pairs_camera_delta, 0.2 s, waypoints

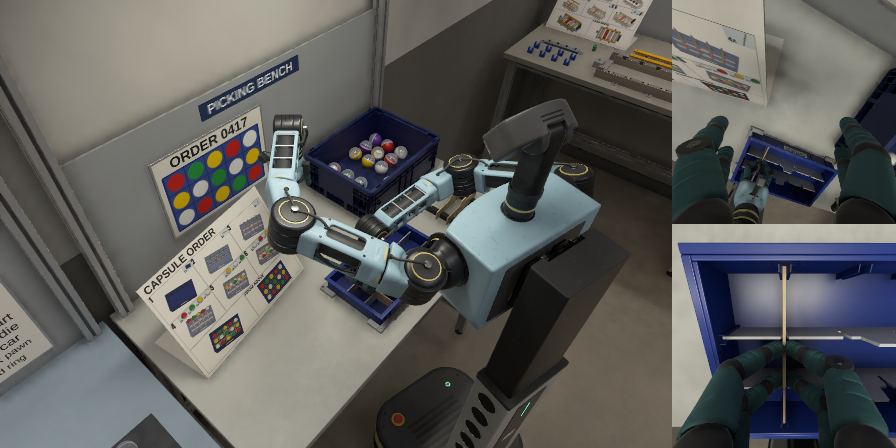R 91 170 1382, 0 69 73, 66 -55 52, 0, tips 19 -7 131, 19 8 131, -19 7 131, -19 -7 130. L -115 -80 1337, 0 69 72, 29 -69 66, 112, tips 18 66 131, 19 -66 131, -19 -66 131, -19 66 131. Base. Camera 1160, 0 -69 -72

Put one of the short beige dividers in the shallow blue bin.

R: position x=+0 y=+1 z=+2 rotation rx=-0.2 ry=+0.5 rz=+0.5 grip=+12 thumb thumb_x=+0 thumb_y=-8 thumb_z=+0 index index_x=+0 index_y=+7 index_z=+0 middle middle_x=+0 middle_y=+7 middle_z=+0 ring ring_x=+0 ring_y=-8 ring_z=+0 | L: position x=+0 y=+0 z=+0 rotation rx=-0.2 ry=+0.4 rz=+0.8 thumb thumb_x=+0 thumb_y=+0 thumb_z=+0 index index_x=+0 index_y=+0 index_z=+0 middle middle_x=+0 middle_y=+0 middle_z=+0 ring ring_x=+0 ring_y=+0 ring_z=+0 | base forward=+0 left=+1 turn_left=-0.1
